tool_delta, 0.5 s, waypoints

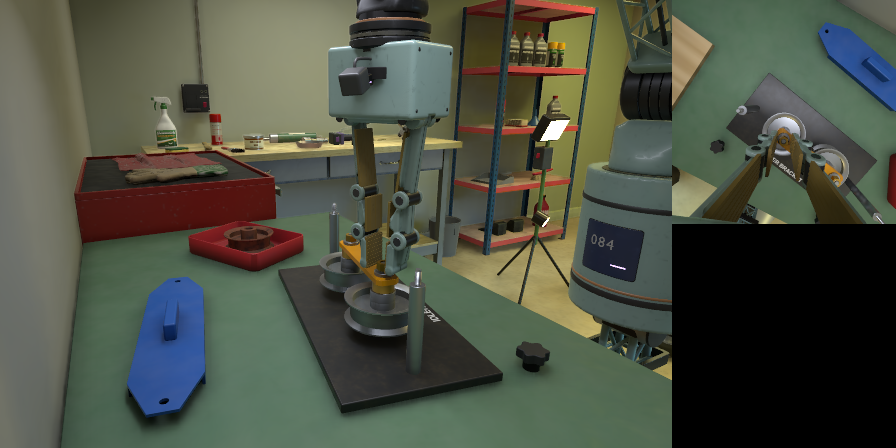R 60 187 533, 0 100 0, -74 0 68, 26. Camera 314, 0 28 96, 100 0 0

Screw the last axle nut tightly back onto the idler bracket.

R500500500500500410500
